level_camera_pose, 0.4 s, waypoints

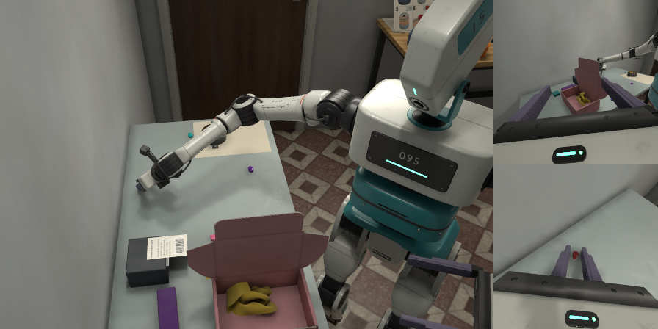R -359 1062 1075, -51 74 43, 65 0 76, 27. L 330 767 477, -93 12 36, 35 -6 93, 128. Base. Camera 1085, 0 67 74, 100 0 0
R410766519449574543565500576027 L583692369407512536535494593128 B500500500

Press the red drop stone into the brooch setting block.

R410766519449574543565500576000
